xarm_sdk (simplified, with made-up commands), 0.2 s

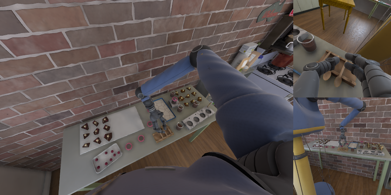R 447 -217 86, -65 -35 -67, -59 79 15, 14, tips 0 -19 177, 15 17 178, -15 17 178. Base. Camera 135 -20 883, 64 -13 -76, -19 -98 0
arm.set_servo_cartesian([446.8, -216.7, 85.7, 167.1, -46.2, -133.8])
arm.set_gripper_position(75)
arm.move_thumb(0.0, -18.7, 176.8)
arm.move_index(15.2, 17.2, 177.9)
arm.move_middle(-15.2, 17.4, 178.2)
base.move(0.0, 0.0, 0.0)

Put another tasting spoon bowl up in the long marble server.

arm.set_servo_cartesian([442.9, -202.5, 69.7, 164.3, -47.5, -132.0])
arm.set_gripper_position(77)
arm.move_thumb(0.0, -19.1, 176.7)
arm.move_index(15.2, 16.4, 177.8)
arm.move_middle(-15.2, 17.7, 178.2)
